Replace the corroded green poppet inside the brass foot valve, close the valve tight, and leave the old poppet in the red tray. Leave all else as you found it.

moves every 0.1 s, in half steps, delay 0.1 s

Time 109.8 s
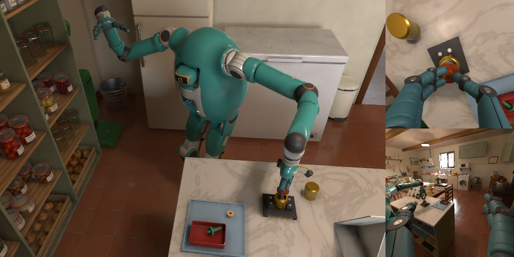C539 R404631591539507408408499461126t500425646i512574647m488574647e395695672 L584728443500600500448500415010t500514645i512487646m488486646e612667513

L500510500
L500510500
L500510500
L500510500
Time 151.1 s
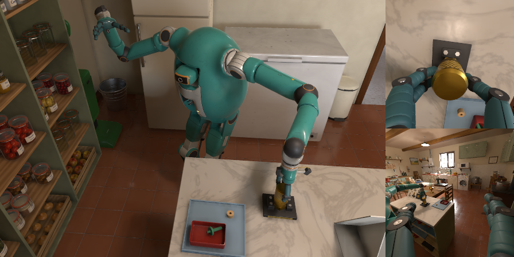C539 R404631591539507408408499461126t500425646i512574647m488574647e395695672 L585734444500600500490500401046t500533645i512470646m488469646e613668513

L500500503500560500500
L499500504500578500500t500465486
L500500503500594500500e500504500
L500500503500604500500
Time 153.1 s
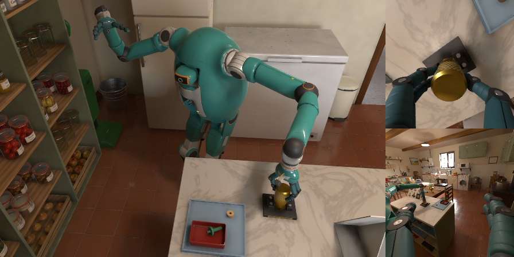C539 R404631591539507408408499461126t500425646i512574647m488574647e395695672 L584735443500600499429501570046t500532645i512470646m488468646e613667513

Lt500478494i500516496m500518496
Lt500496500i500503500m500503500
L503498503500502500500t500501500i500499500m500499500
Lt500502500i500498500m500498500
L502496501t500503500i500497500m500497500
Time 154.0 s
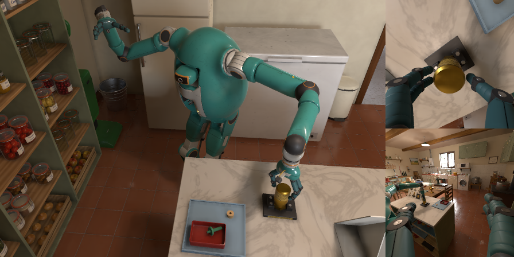C539 R404631591539507408408499461126t500425646i512574647m488574647e395695672 L585728444500600499429500570077t500548646i512453647m488454647e613664513

L498426509496484499500
L496428517491476498500
L495444522491470498500
L492462522490466497500
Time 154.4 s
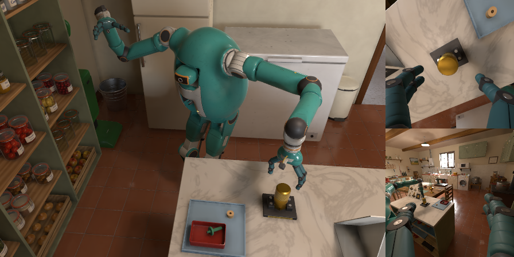C539 R404631591539507408408499461126t500425646i512574647m488574647e395695672 L584713447501600494418504557099t500559646i512442647m488442647e616661517

L492472522488466498500
L492476525487466500500
L494478523487466500500
L494478523489466501500
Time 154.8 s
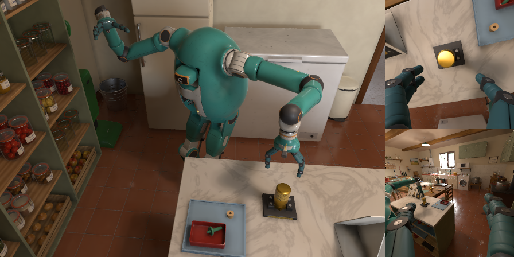C539 R404631591539507408408499461126t500425646i512574647m488574647e395695672 L582707452505599485406509533100t500559646i512442647m488442647e620663522

L494478523487466503500
L494480523486466504500
L494480523486466504500
L494480523487468503500
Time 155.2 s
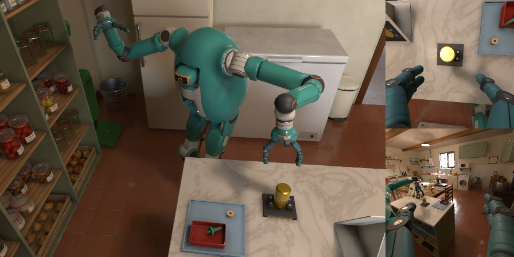C539 R404631591539507408408499461126t500425646i512574647m488574647e395695672 L581702457507597476401508506100t500559646i512442647m488442647e623666527

L493482521489472504500
L494486516491478505500e507496514
L497492510493486502500e507486511
L498494506497492500500e505486507
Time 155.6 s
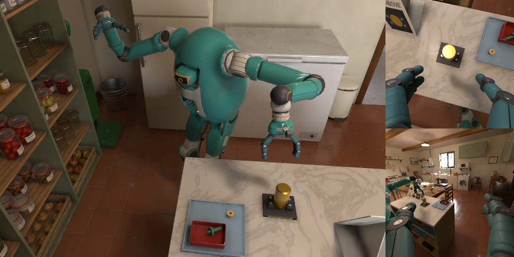C539 R404631591539507408408499461126t500425646i512574647m488574647e395696672 L580699461509595470401506489100t500559646i512442647m488442647e625666530

L499496502499496502500
hold
hold
hold
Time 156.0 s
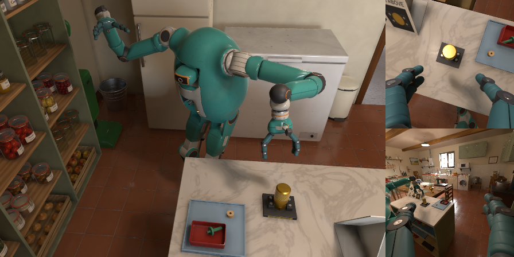C539 R404631591539507408408499461126t500425646i512574647m488574647e395695672 L580699461509595470401505487100t500559646i512442647m488442647e625665530

hold
hold
hold
hold
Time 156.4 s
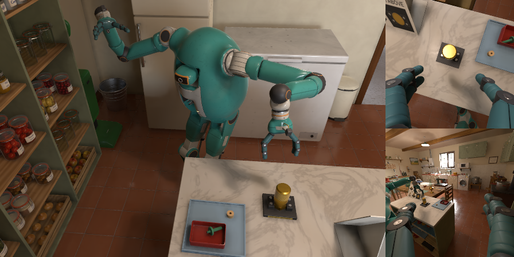C539 R404631591539507408408499461126t500425646i512574647m488574647e395695672 L580699461509595470401505487100t500559646i512442647m488442647e625665530

hold
hold
hold
hold
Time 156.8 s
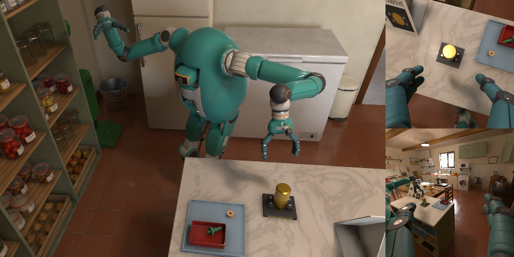C539 R404631591539507408408499461126t500425646i512574647m488574647e395695672 L580699461509595470401505487100t500559646i512442647m488442647e625665530

done
